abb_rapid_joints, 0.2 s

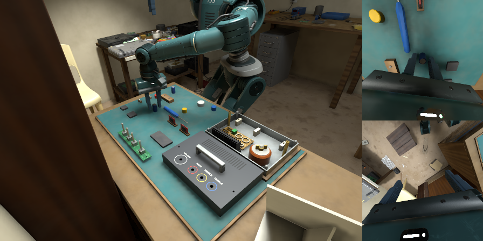R joints 139 52 -109 114 -55 97 -121, 357 -215 307, 0 0 -100, 0 100 0, 110. L joints 96 61 -109 100 -90 75 138, 458 322 41, 1 0 -100, 99 16 0, 30. Torso joints 358. Base. Camera 501 1058 477, -16 -80 -58, -97 24 -6
T_ROB_R: MoveAbsJ [139.1,51.6,-109.2,113.5,-55.1,97.4,-121.0], vmax, fine, tool0;
T_ROB_R: g_MoveTo 110.0;
T_ROB_L: MoveAbsJ [95.7,60.7,-109.0,100.1,-89.8,75.3,138.1], vmax, fine, tool0;
T_ROB_L: g_MoveTo 30.1;
Set_torso [357.7];
Set_base [0.0,0.0,0.0];

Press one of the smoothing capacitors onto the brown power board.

T_ROB_L: MoveAbsJ [95.7,60.7,-109.0,100.2,-89.8,75.3,138.1], vmax, fine, tool0;
Set_base [-0.2,0.0,0.0];
